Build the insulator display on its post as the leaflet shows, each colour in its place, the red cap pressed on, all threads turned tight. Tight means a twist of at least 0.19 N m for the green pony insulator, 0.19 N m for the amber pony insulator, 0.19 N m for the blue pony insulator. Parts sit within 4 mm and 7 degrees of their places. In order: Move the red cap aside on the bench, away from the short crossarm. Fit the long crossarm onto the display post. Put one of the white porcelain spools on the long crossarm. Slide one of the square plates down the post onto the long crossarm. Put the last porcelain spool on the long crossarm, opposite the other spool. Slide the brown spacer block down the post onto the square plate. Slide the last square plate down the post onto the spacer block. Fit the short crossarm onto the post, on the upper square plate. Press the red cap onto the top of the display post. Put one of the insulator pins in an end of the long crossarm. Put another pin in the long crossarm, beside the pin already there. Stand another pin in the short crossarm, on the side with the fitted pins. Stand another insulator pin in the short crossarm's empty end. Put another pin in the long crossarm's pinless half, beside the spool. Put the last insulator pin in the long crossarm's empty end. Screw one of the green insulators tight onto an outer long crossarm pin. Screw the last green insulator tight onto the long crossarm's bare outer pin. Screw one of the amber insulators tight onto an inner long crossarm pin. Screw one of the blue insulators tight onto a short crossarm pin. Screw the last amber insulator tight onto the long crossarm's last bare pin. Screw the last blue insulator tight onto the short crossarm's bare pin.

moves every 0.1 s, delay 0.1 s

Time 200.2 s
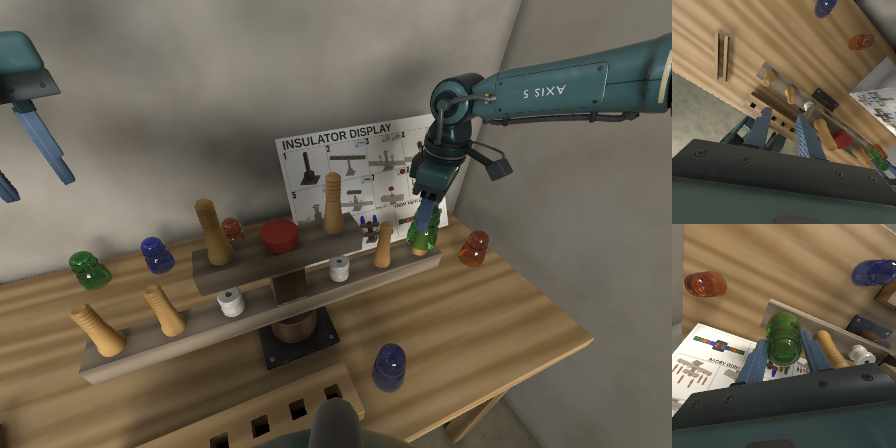C540 R542587355498600498447498415046e587509299 L425541314500600500570500572034e375517265 E500540

R500500501500485500500
R501500501501470500500
R500500500501457500500
R500500499501450500500
R500500500501449501500
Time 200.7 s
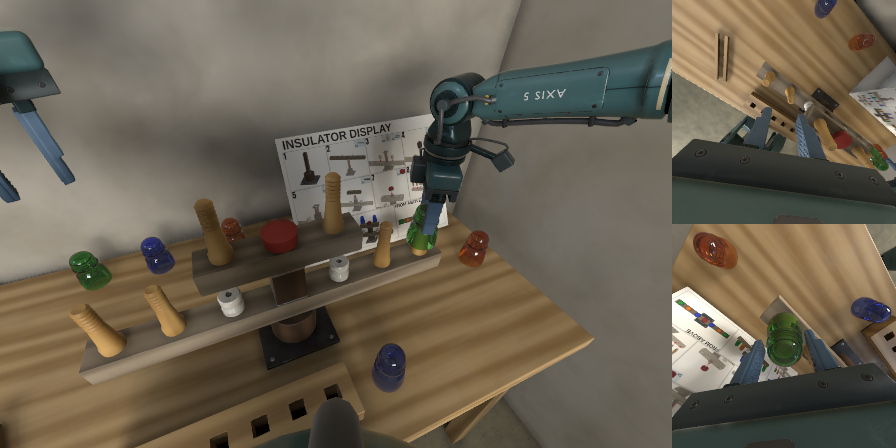C540 R542587355499600498493498400056e588511299 L425541314500600500570500572034e375517265 E500540

R500501500500449501500
R500500500500449500500
R500500500501449500500
R500500500501449501500e503504500
R500501500501449501500
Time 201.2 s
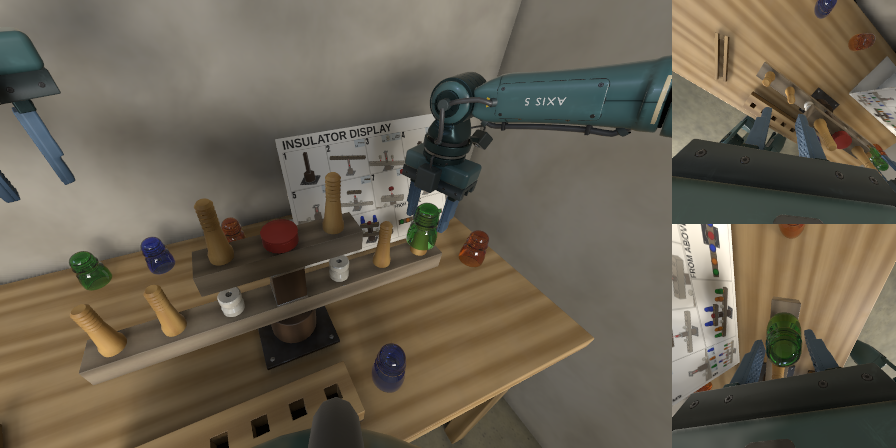C540 R543587355499600498574500433056e590516300 L425541314500600500570500572034e375517265 E500540

R500500500501449500500
R500500500501448500500
R500500500501448501500
R500501500501449501500
R500500500501449500500
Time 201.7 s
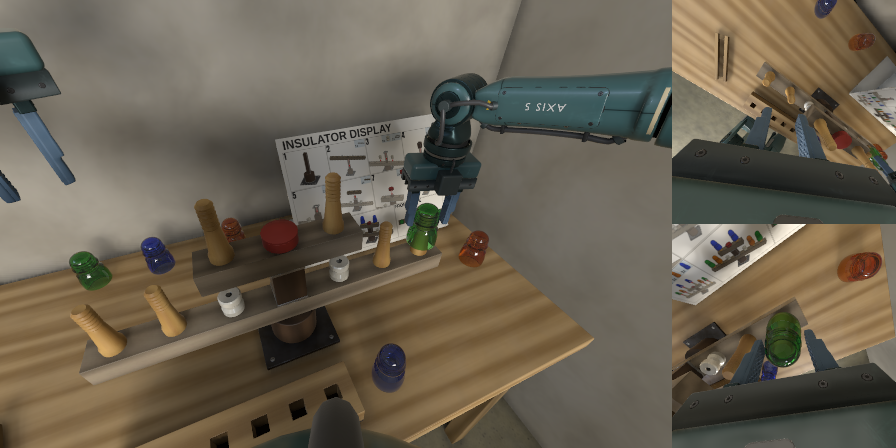C540 R543587355498600498598502519056e592519300 L425541314500600500570500572034e375517265 E500540

R499500500501449500500e500503501
R499500500501452501500
R500500500500469501500
R501500500500488500500
hold
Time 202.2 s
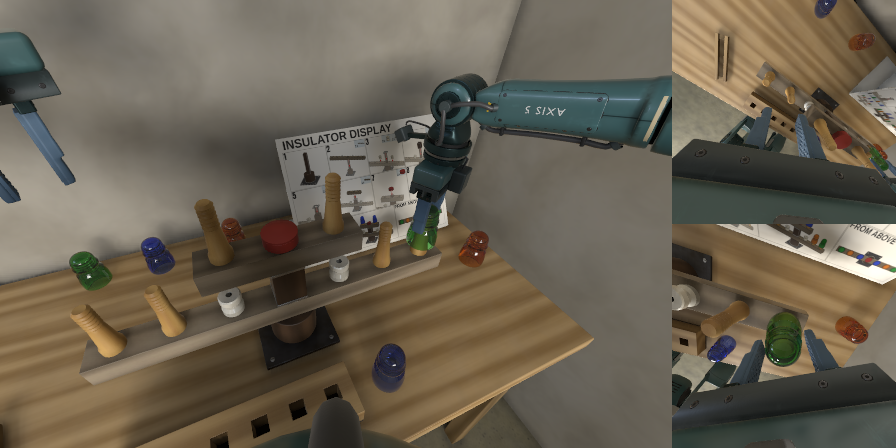C540 R543587355498600498561503579056e593522301 L425541314500600500570500572034e375517265 E500540

hold
R500500500500504500484
R500500500500510500500
R500500500500525500500
R500500500499539500500
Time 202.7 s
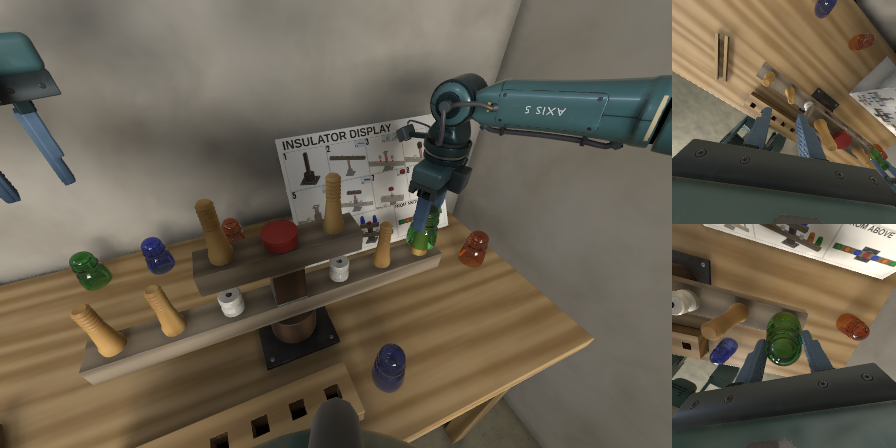C540 R543587355498600499568502573047e593522300 L425541313500600500570500572034e375517265 E500540

R500500500499546500500
R500500500499548499500e496491499
R500500500499548499490
R500500500499548499500
R500500500499548500500
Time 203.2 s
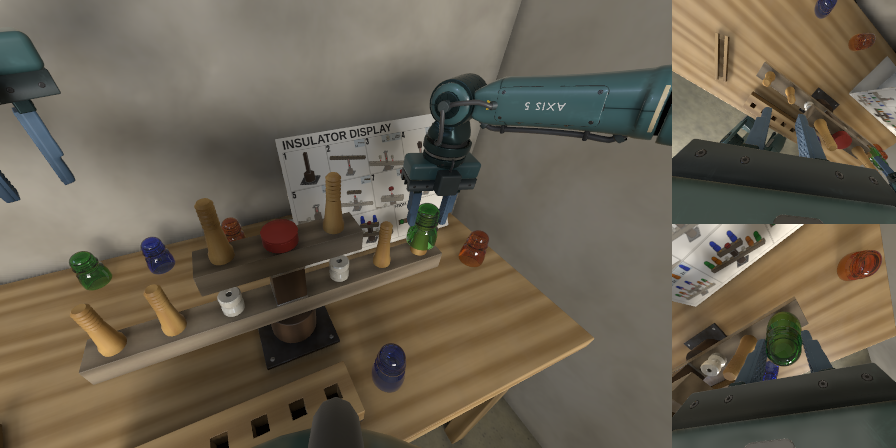C540 R542587355499600498600501499047e592519300 L425541314500600500570500572034e375517265 E500540

R501501500499548500500
R501500500499548500500
R500500500499547499500
R500500500499540499500
R500500500499530499500
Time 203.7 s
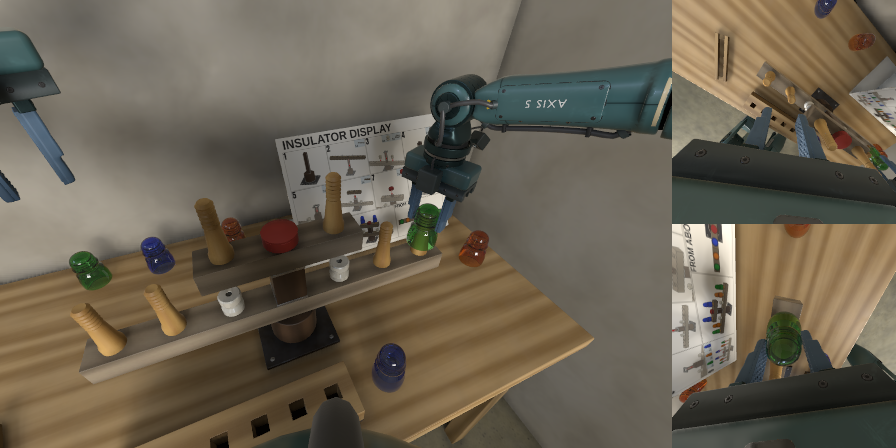C540 R542587355498600498566500425047e591516300 L425541314500600500570500572034e375517265 E500540

R501500500500517500500e497495500
R501500500500507500500
hold
hold
R501500501500501500512
hold
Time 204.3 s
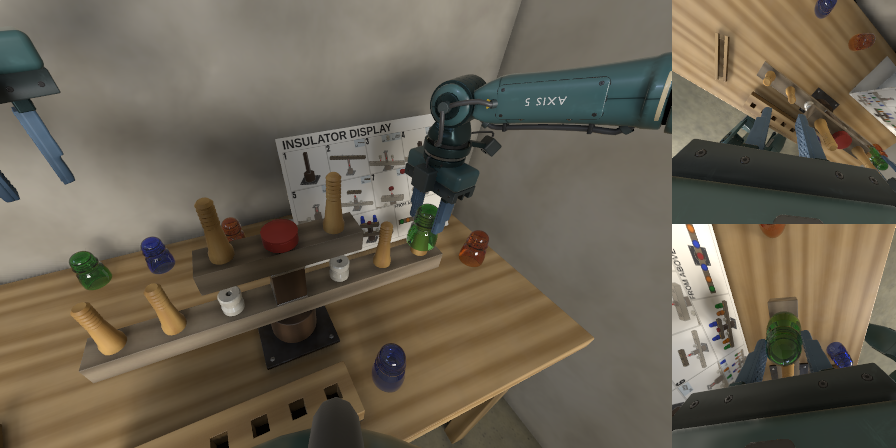C540 R542587355498600499550500414047e590515300 L425541314500600500570500572034e375517265 E500540

hold
hold
R499497500 L499501501500499500503
R499484500 L491508507500495500500
R501468498500498500500 L482518513500490500503
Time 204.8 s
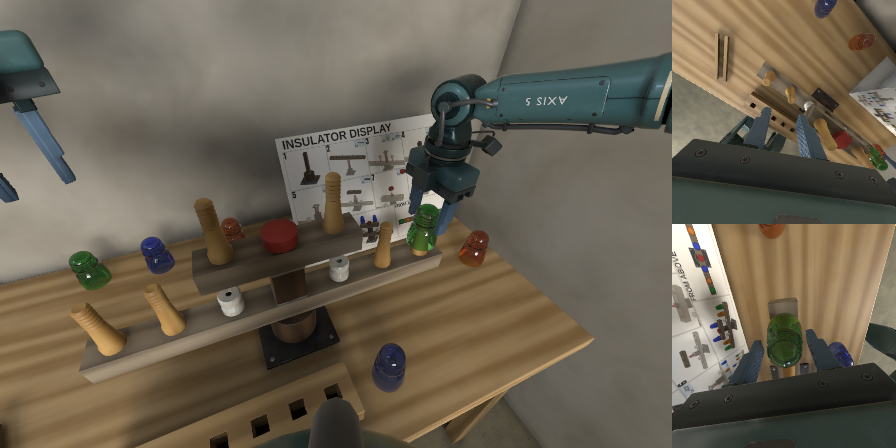C540 R543587355498600499549500413059e590514300 L425541314500600500569500572037e375517265 E500540

R510457487500488500500 L471528520500485500500
R521452474500476500500 L465534526500481500504
R530455462500466499500 L461537529500479500500
R535460456501461499500 L460539529500479500504
R537464453501458499500 L460539530500479500500
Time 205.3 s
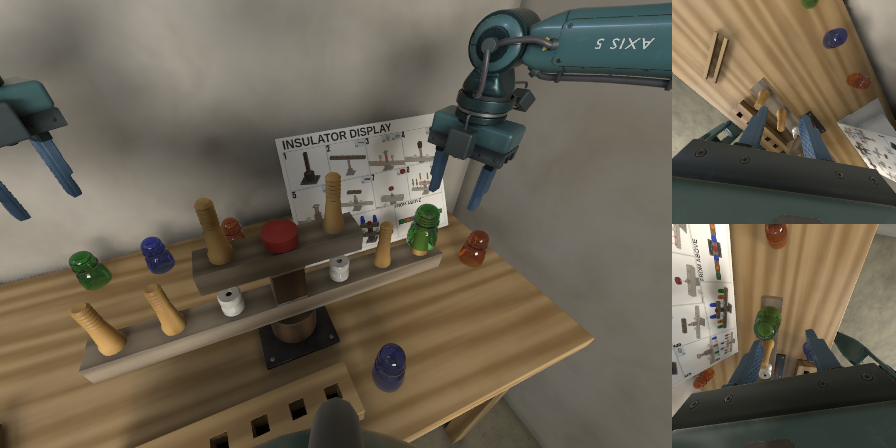C540 R550566346499600499573500431059e599507290 L410555324500600500547500588044e373524263 E500540

R537463453500457500500e539500457 L460539530500479500504e500507504
R537464453500457499500 L460539530500478501500
R535465454500458499500 L460539530501478501504
R530470461500464499500 L460539531501479501500
R524477470499473499500 L460539531501479500504
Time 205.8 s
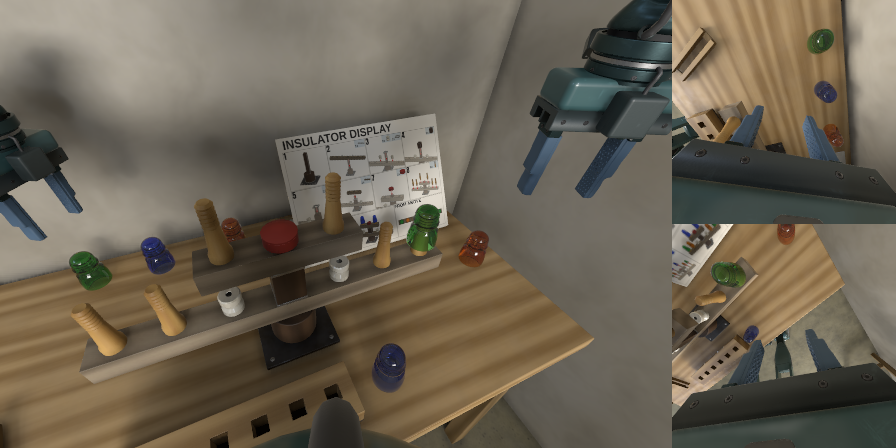C540 R568548322499600501600501499059e619508268 L389576339500600499511501599056e373529267 E500540

R514488483499485499500 L460540531500479500500
L461540530500479500503
R500500500 L465537528501480500500
L469535525501483500500
L480531517501489501500
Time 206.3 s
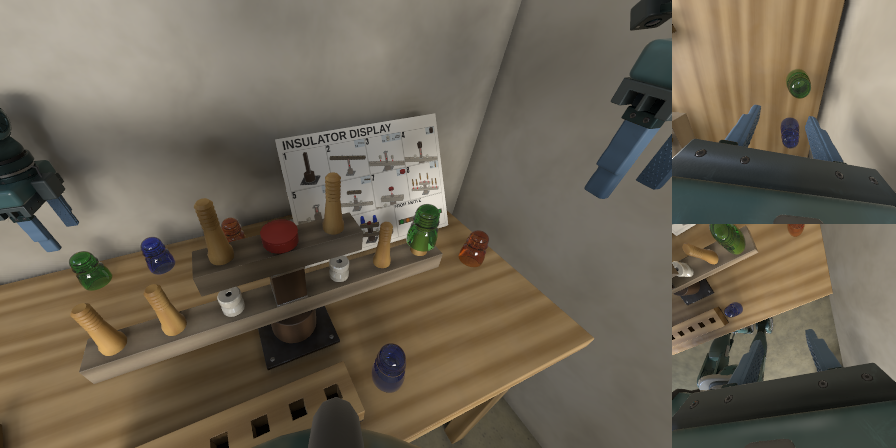C540 R575541314500600500597500524059e623511262 L369596354500600499474501597063e380535280 E500540

L491528509501495501500
L498518504
hold
hold
L500500500
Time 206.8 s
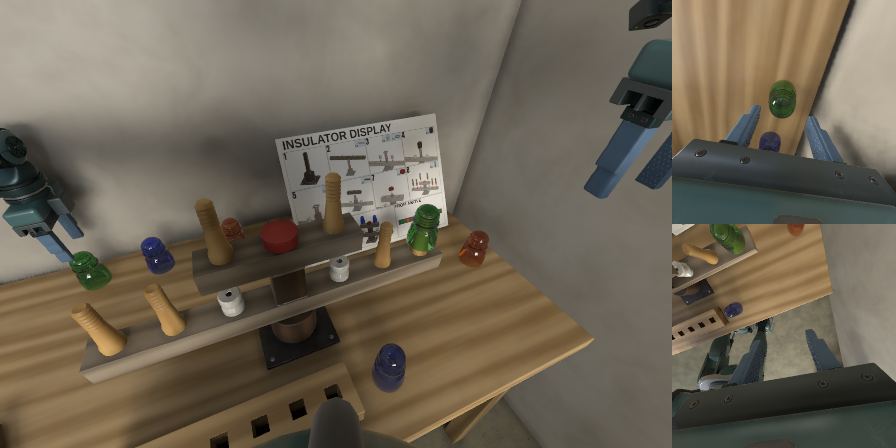C540 R575541314500600500597500524059e623511262 L363607359500600500465500594063e387542288 E500540

hold
hold
L499509498
L498519496
L498527496
L500527499500499499500
